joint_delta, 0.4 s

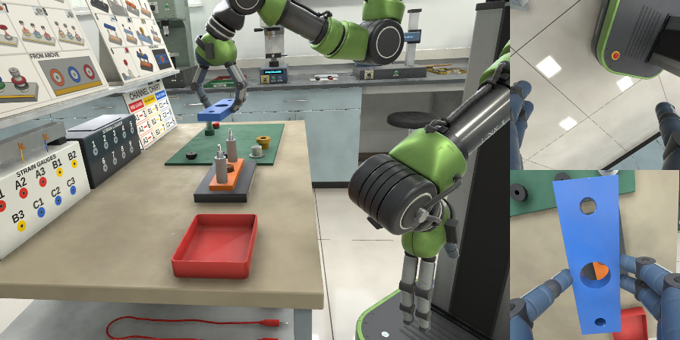R joints 12 6 110 -21 -82 -149, 522 -356 977, -1 1 -100, -68 73 1, 44, tips 0 -30 144, 12 31 146, -12 31 146. L joints -13 27 32 16 -114 25, 418 116 740, -30 7 -95, -94 -19 28, 126, tips 0 75 145, 12 -74 147, -12 -74 147. Torso joints 716. Base. Camera 884 341 1114, -50 -79 -36, -83 55 -5

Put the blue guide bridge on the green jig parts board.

R619487461469525565485t500526491i500478494m500478494 L500500499500501500500 B500500500
